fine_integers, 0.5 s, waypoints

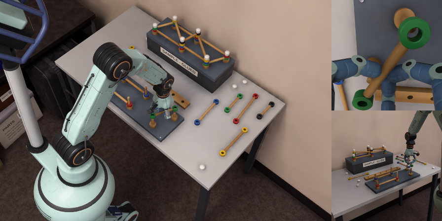R 429 -26 105, 1 -1 -100, 40 92 0, 5, tips 0 -15 131, 6 6 130, -6 6 130. Base. Camera -245 -716 1576, 39 39 -83, 70 -71 -1
42904,-2646,10485,6394,30662,-70,541,0,-1516,13119,555,639,13010,-596,604,13038,0,0,0

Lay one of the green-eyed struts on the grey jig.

42941,-2315,9660,6419,30665,-8,0,0,49,12101,-1145,-657,11111,1248,-689,11080,0,2,0
